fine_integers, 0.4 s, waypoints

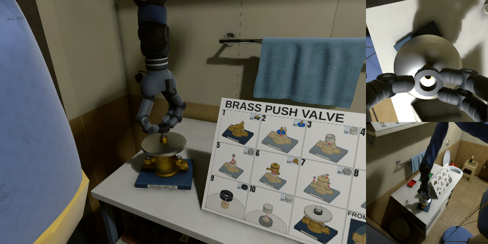R 626 23 969, 0 0 -100, 94 -33 0, 33, tips 0 -28 158, 15 27 160, -15 26 160. Camera 69 -281 1276, 84 36 -42, 37 -93 -4
62550,2251,96900,-25598,-18191,17,3251,0,-2850,15800,1517,2671,15994,-1517,2630,16009

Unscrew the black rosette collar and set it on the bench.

67312,7543,97825,-26362,-17103,74,1752,0,-1625,15274,1517,1634,15574,-1517,1439,15487
